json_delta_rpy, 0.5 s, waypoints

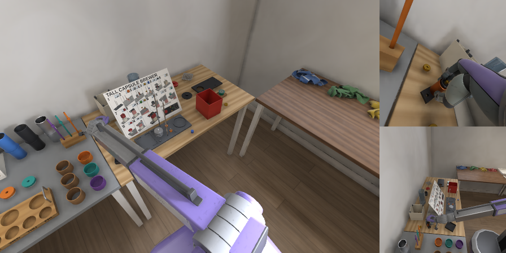R 928 170 42, 23 -7 -97, 93 -26 24, 22, tips 15 27 122, 23 64 122, 6 63 123, -8 28 66, -17 31 57. Base. Camera 23 129 894, 55 -36 -75, -55 -84 0

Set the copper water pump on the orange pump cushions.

{"arm": {"position": {"x": 0.1, "y": 0.2, "z": 102.0}, "rotation": {"roll": 0.0, "pitch": -0.2, "yaw": 0.0}, "grip": 0.07, "thumb": {"thumb_x": 2.1, "thumb_y": 29.0, "thumb_z": -12.0}, "index": {"index_x": -1.4, "index_y": -13.6, "index_z": -3.0}, "middle": {"middle_x": -1.1, "middle_y": -14.7, "middle_z": -6.1}, "ring": {"ring_x": 0.0, "ring_y": 1.1, "ring_z": -3.3}, "little": {"little_x": 0.4, "little_y": 0.0, "little_z": 0.5}}, "base": {"forward": -0.2, "left": 0.2, "turn_left": 0.0}}
